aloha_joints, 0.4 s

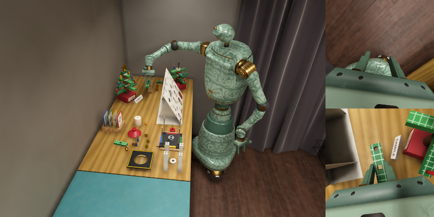R joints 87 65 -98 74 -85 66 -75, 541 -423 929, 24 35 -90, 83 -56 0, 28. L joints -21 27 -38 65 6 -44 -27, 25 340 495, -5 19 -98, 100 2 -5, 54. Torso joints 354. Base. Camera 1319 1329 1954, -39 -73 -56, -88 47 0
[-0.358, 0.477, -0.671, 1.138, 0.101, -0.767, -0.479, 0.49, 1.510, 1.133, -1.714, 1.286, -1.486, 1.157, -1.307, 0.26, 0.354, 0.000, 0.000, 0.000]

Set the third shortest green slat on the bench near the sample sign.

[-0.358, 0.478, -0.672, 1.138, 0.102, -0.767, -0.479, 0.49, 1.495, 1.102, -1.711, 1.265, -1.479, 1.152, -1.326, 0.00, 0.354, 0.000, 0.000, 0.000]
